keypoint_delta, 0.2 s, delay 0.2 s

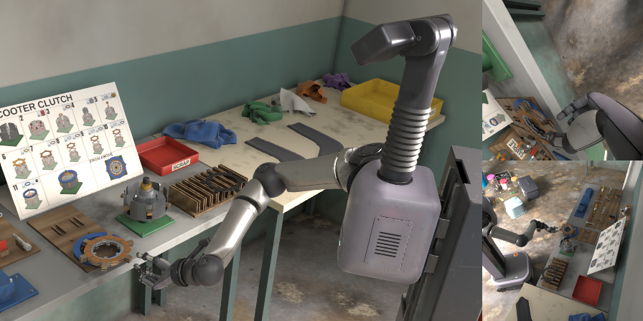R -162 891 1117, -89 -20 40, -18 98 8, 13, tips 12 21 104, 13 57 105, 5 37 63, -8 34 56. Base. Camera 919, 5 47 88, 100 -10 0

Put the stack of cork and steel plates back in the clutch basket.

R496502502501494497499503498t500500500i499501500m500500500r500500499 B500500500
